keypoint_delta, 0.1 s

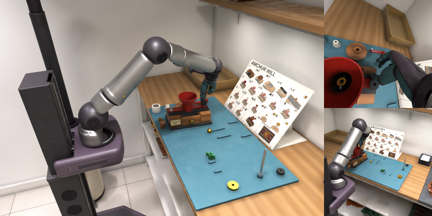R 185 641 1155, -16 98 -12, 13 14 98, 27, tips 21 28 124, 24 70 125, 6 70 125, -10 40 65, -21 39 59. Base. Camera 748, -3 51 86, 100 5 0

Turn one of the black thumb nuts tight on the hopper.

R519501491500501506499500497t492502500i500500500m500500500r500500500l500500500
